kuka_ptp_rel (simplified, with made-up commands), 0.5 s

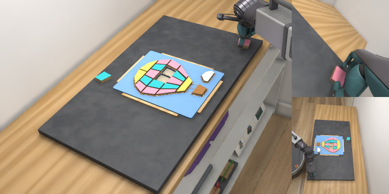R joints 47 82 123 -27 -55 49, 477 -547 44, 0 1 -100, 7 -100 -1, 22, tips 16 19 106, 16 77 105, 6 37 86, -9 31 78, -18 32 70. Torso joints 680. Base. Camera 290 603 830, 35 -65 -68, -91 -40 -8

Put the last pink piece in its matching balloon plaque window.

PTP_REL {A1 0.16, A2 -0.02, A3 1.0, A4 0.09, A5 -0.17, A6 0.42}
GRIP(22.5)
